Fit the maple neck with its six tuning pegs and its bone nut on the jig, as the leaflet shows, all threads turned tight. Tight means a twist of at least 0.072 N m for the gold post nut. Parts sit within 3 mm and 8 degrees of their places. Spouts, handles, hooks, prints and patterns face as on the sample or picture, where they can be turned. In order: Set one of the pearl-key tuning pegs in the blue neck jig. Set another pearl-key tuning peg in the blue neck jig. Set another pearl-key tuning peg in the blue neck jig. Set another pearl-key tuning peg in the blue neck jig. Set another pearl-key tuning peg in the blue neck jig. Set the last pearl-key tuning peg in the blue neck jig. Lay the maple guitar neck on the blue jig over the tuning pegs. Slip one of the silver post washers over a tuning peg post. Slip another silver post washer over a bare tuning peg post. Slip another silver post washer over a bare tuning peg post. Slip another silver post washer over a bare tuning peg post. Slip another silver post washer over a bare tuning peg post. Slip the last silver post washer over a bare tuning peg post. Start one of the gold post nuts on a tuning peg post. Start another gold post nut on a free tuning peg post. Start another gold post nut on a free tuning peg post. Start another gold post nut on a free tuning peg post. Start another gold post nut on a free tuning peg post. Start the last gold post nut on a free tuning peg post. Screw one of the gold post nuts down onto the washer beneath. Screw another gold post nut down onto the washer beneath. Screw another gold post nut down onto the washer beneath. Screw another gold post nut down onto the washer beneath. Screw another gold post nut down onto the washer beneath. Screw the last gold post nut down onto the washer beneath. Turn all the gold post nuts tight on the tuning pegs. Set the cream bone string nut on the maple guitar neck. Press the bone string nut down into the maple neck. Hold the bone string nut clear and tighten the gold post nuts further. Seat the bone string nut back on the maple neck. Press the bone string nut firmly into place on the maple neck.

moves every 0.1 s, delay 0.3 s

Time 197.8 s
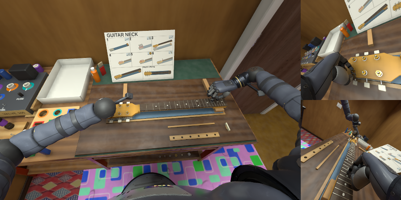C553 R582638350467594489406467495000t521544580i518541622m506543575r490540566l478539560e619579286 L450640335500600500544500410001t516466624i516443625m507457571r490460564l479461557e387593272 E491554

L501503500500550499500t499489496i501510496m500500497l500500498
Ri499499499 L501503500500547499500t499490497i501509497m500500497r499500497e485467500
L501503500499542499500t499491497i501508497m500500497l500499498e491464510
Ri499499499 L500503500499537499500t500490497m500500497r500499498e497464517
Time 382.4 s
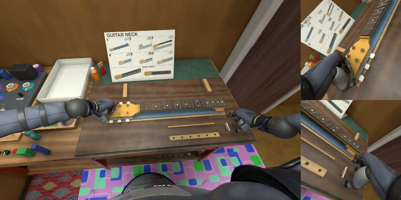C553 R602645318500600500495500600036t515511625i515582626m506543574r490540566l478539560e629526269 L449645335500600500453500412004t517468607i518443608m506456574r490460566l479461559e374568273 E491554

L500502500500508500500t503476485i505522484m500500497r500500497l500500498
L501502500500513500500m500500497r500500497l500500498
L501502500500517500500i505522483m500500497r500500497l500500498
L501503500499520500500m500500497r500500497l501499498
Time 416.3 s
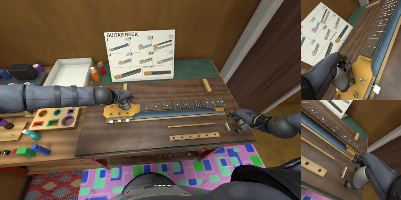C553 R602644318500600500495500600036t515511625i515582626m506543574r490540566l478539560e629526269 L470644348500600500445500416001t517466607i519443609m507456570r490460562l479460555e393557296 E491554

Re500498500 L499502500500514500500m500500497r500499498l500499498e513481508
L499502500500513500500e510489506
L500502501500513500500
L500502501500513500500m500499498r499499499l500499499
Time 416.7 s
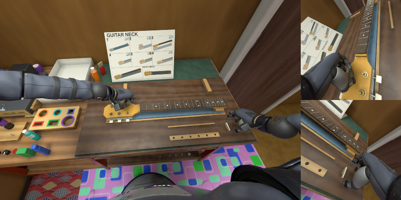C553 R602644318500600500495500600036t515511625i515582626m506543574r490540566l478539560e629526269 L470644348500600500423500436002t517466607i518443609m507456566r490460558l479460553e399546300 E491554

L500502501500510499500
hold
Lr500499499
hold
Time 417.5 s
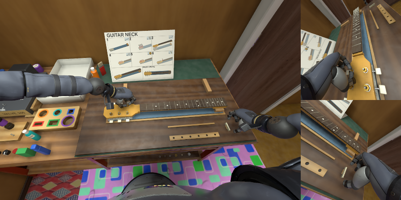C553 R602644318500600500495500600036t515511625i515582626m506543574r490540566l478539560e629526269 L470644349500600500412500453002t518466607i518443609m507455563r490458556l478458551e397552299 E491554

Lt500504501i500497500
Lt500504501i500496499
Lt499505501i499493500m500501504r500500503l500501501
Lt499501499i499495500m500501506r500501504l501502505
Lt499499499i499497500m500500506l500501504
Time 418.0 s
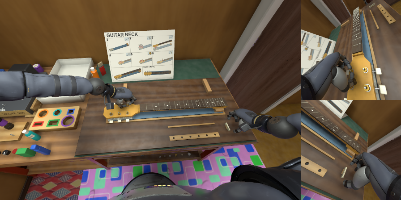C553 R602644318500600500495500600036t515511625i515582626m506543574r490540566l478539560e629526269 L470644349500600500412500453009t518471608i518440608m507455563r490459556l478458551e397552298 E491554

Lt500498499i500500499m500500506r500501506l500501502
Lm500500505l501502503
Lr500500504
Lr500500502
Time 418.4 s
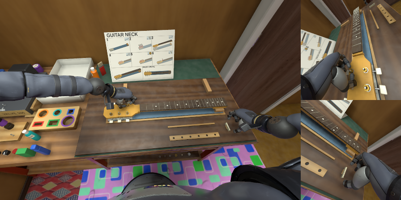C553 R602644318500600500495500600036t515511625i515582626m506543574r490540566l478539560e629526269 L470644349500600500412500453010t517471607i517436608m507456570r490460561l478460555e397552298 E491554

L499496500500501500500m500500501l500500501
L500490500500502500500r500500501l500500501
L501490500501511501500e493513494
L501494499500523501500l500499501e493530492
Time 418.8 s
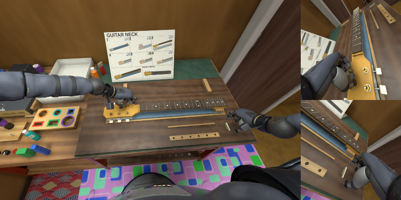C553 R602644318500600500495500600036t515511625i515582626m506543574r490540566l478539560e629526269 L470644349500600500412500453009t518470607i518436608m507456573r490460566l479462558e396552298 E491554

L499499499499534500500e501540495
L500500500500543499500
L501502500500542499500
L502505499500535500500
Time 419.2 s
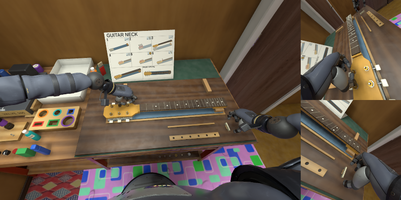C553 R602644318500600500495500600036t515511625i515582626m506543574r490540566l478539560e629525269 L470640349499600500402499482009t518470607i518436608m507456574r490460566l479461559e395561296 E491554

L502508499500523500500
L501512499500510500500t500498500i500502500
L499510500500503500500t500495500i501505500
L498506500
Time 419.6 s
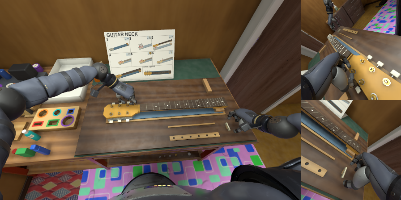C553 R602644318500600500495500600036t515511625i515582626m506543574r490540566l478539560e629525269 L471641348500600500405500532009t518470607i518436608m507456574r490460566l479461559e404569300 E491554

Li501505500
Lt500503500i500505500
Lt500502499i500501499
Lt501491495i502508495m500500499r500500498l500500499
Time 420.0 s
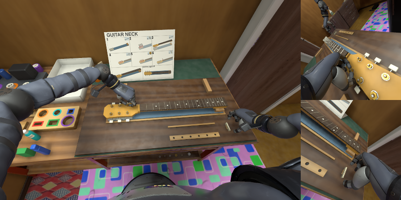C553 R602644318500600500495500600036t515511625i515582626m506543574r490540566l478539560e629525269 L471644348500600500406500534003t518466607i519441608m507456574r490460566l479461559e406571300 E491554

Lt502482490i503515489m500500497r500500497l500500497
L499501500500501500500t503478487i504519486r500500497l501500497
L500501499500505500500m500500497r500500497
L500501499500510500500t503478486i504521485m500500497r500500497l501499498
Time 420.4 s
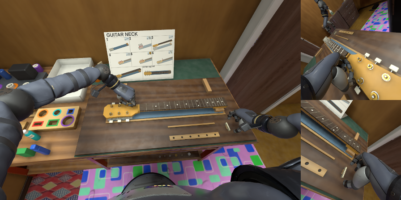C553 R602644318500600500495500600036t515511625i515582626m506543574r490540566l478539560e629525269 L471644348500600500406500534002t518466606i520443607m507456573r490460564l479461558e406571300 E491554

L501501499500517500500m500500497r500500497l500499498
L501502499500523500500m500500497r500500497l500500498e523498511
L501502499500526500500t502479486m500500497r500500497l500500498
L501502498500528501500
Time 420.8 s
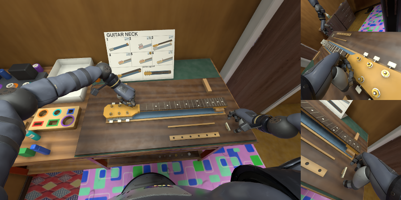C553 R602644318500600500495500600036t515511625i515582626m506543574r490540566l478539560e629525269 L471644348500600500412500548001t519465606i518442608m507456569r490460561l479460555e410571302 E491554

L500502498500528500500i505522484m500500497r500499498l500499498
L500502498500528500500
L500502498500524500500
L499502499500519501500i505522483m500499498r499499499l500499499
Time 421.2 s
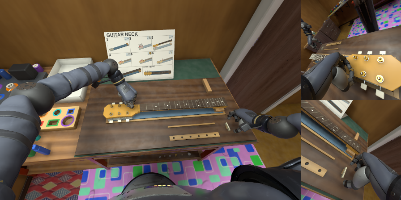C553 R602644318500600500495500600036t515511625i515582626m506543574r490540566l478539560e629525269 L471644348501600500441500581001t520466607i518443608m507456565r490460558l479460552e421571306 E491554

L499502499500511501500
L499502499500505501500
Lt498478485r500498499
hold
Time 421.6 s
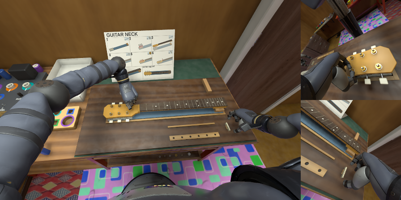C553 R602644318500600500495500600036t515511625i515582626m506543574r490540566l478539560e629525269 L471644348500600500460500592002t522466607i518443609m507455563r490459557l478458551e429571308 E491554

Lt499480487i505520485
Lt498490495i502510494r500501500
Lt500501500i500499500
Lt500502500i500498500
Lt501504501i500497500
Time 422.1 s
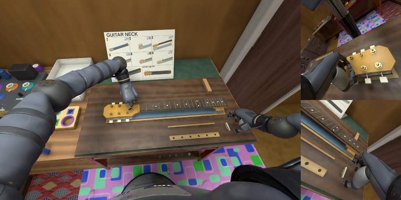C553 R602644318500600500495500600036t515511625i515582626m506543574r490540566l478539560e629525269 L471644348500600500461500592002t522466607i518443609m507455562r490457556l478458551e430571308 E491554

Lt500504500i499496500
Lt498504500i499495499m500501504r500501503l500501501
Lt497501499m500502507r500501504l501502505
Lt497500499m500501509r500501507l500501504
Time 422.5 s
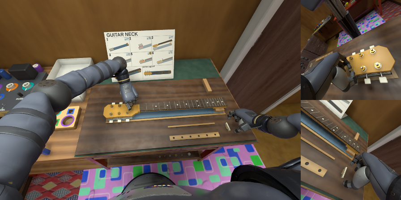C553 R602644318500600500495500600036t515511625i515582626m506543574r490540566l478539560e629525269 L471644348500600500461500592007t522469607i518439609m507455562r490458556l478458551e430571308 E491554

Ll500501503
Lt498500500m499499504r500500504l500500502
L499497500500499500500m499500503r500500502
L499491500500498500500t499500500r500500502l500500502e493491501
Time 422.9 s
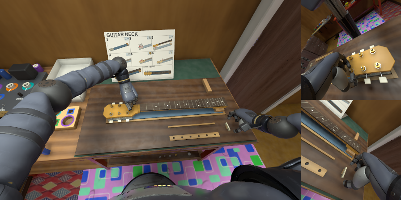C553 R602644318500600500495500600036t515511625i515582626m506543574r490540566l478539560e629525269 L471644348500600500461500592010t519471606i518436608m507457570r490460562l478460555e430571308 E491554

L495490500500490500500m500500501e481491497
L490493500500478500500r500500501l500500502e467494492
L484498499500466499500e452499485
L479500499500457499500l501500501e443498479
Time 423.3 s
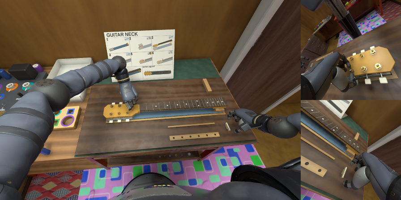C553 R602644318500600500495500600036t515511625i515582626m506543574r490540566l478539560e629525269 L470641348499600500455500590010t517471606i517435608m506457574r490460565l478460557e426569308 E491554

L480502499500458499500
L484504499500466500500l501501501
L491508499500478500500
L497512500500490500500t500499500i500502500
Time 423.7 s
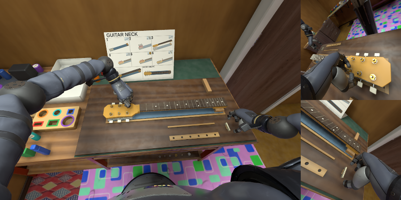C553 R602644318500600500495500600036t515511625i515582626m506543574r490540566l478539560e629525269 L464640348500600500418500558010t517471606i517435608m506457574r490460566l479460559e405568301 E491554

L500511500t500495500i501505500
L500506500
Li501505500
L500501500500501500500t500503500i500505500
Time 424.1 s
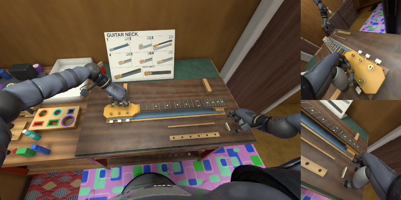C553 R602644318500600500495500600036t515511625i515582626m506543574r490540566l478539560e629525269 L460643348500600500406500534009t517470606i518436608m506457574r490460566l479461560e400570297 E491554

Li500505500
Lt500500499i500501499
Lt501489495i502509494m500500498r500500498l500499498
Lt502481490i503516488m500500497r500500497l500500497
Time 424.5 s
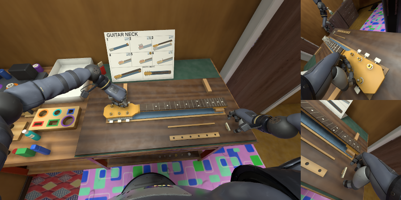C553 R602644318500600500495500600036t515511625i515582626m506543574r490540566l478539560e630525269 L460644348500600500406500535004t517468606i518442608m506457574r490460566l479461560e400570297 E491554

L499501500500503500500t503478488i504519487m500500497r500500497
L500501499500508500500i504519486m500500497r500500497l501500497
L500501499500515500500t503478487i504521485m500500497r500500497
L500502499500520500500t503478486m500500497r500500497l501499498e518498511
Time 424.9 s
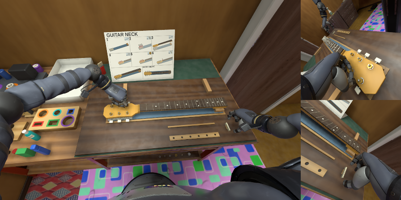C553 R602644318500600500495500600036t515511625i515582626m506543574r490540566l478539560e629525269 L460644348500600500406500535002t517466606i519443607m506457572r490460564l479461557e400570297 E491554

L500502499500522500500m500500497r500500497l500500498
L500502499500523500500
L500502499500523500500m500500497r500499497l500500498
L500502499500523500500
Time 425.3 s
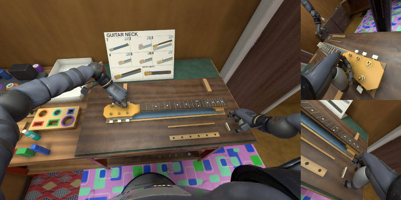C553 R602644318500600500495500600036t515511625i515582626m506543574r490540566l478539560e629526269 L460644347500600500419500559001t517466606i518443608m506457567r490460560l479460554e407570301 E491554

L500502499500523500500
L500502499500523500500m500499498r499499499l500499499
L500502499500520500500
L500502500500515500500e515496506
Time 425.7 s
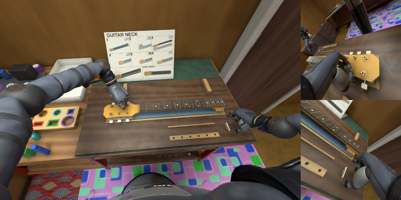C553 R602644318500600500495500600036t515511625i515582626m506543574r490540566l478539560e629526269 L460644347500600500440500580001t517466606i518443608m506457565r491459557l479460552e416571305 E491554

L500502500500509500500m500499499r500498499l500499499
hold
hold
Lt501485491i503516490
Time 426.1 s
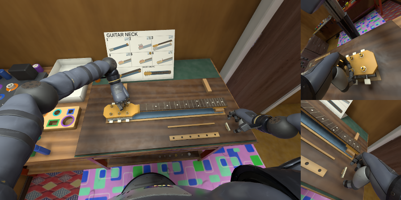C553 R602644318500600500495500600036t515511625i515582626m506543574r490540566l478539560e629526269 L460644347501600500463500593002t519466607i518443608m506455563r490458556l478459551e422570307 E491554

Lt500496498i501504498r500501500
Lt500501500i500499500
Lt499503500i499498500
Lt500504500i499496500
Lt500505500i499494500m500501501r500500501l500501501
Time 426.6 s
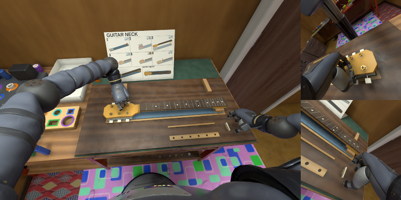C553 R602644318500600500495500600036t515511625i515582626m506543574r490540566l478539560e629525269 L460644347500600500464500593003t519466606i519442609m506455562r490458556l478459551e423570307 E491554

Lt499503500i499495499m500501505r500502503
Lt499500500i500497499m500501506r500502506l500501504
Lm500500506
Lm500500506l501501506
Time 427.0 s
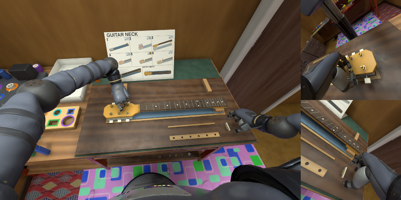C553 R602644318500600500495500600036t515511625i515582626m506543574r490540566l478539560e629525269 L460644347500600500464500593011t518472606i518436608m506456564r490458557l478459551e423570307 E491554

L499499500m500500505r500500502
L500493500m500500504r500500502l501501504
L500490500500495500500i500501500r500500502l500500502
L499492500500483500500m500500501r500500502l500500501
